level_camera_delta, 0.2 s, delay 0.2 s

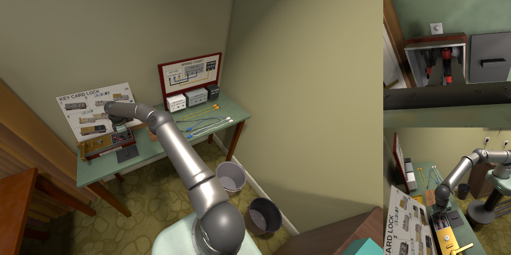R -412 696 599, 0 100 1, 47 1 -89, 12. Camera 1532, 0 72 70, 100 0 0

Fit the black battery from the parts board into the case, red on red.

R500519500500500500488
